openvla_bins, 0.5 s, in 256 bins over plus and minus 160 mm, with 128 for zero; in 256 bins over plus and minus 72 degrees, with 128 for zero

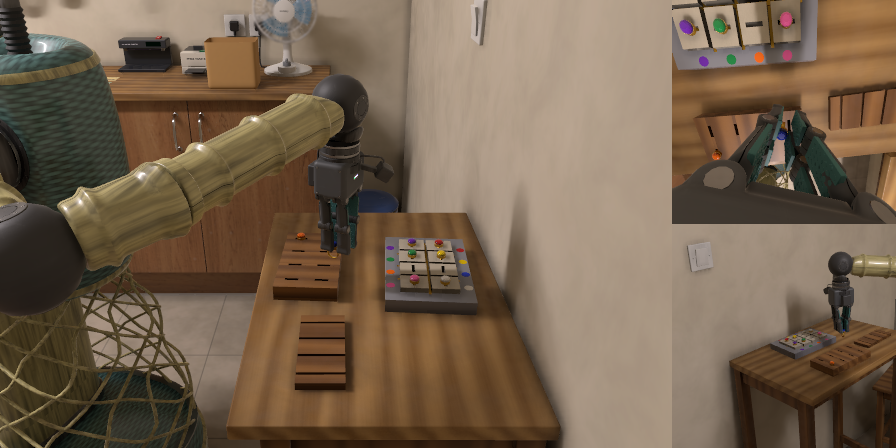R 5 25 995, 0 89 45, -42 41 -81, 14. Camera 571, 0 -89 -45

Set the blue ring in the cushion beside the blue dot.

198 126 131 129 186 157 19
